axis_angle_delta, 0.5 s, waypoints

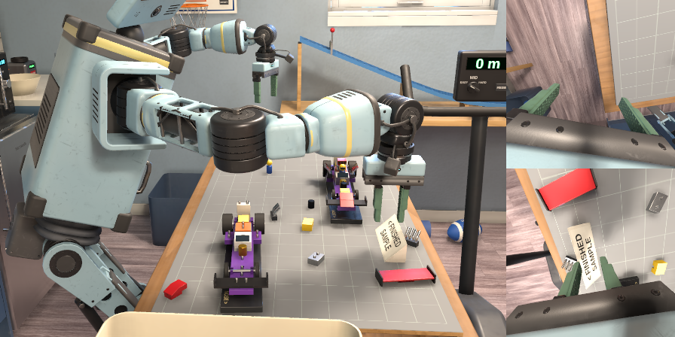R 456 -612 78, -1 1 -100, -88 48 1, 35. L 604 260 142, 0 0 -100, -80 -59 0, 110. Base. Camera -186 -1378 528, 39 86 -34, 91 -41 -1

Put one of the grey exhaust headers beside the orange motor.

right position: 5.2 -1.9 -0.9; rotation: -0.01 0.00 -1.00 35.2
left position: 0.0 0.0 0.0
base: 0.0 0.0 0.0
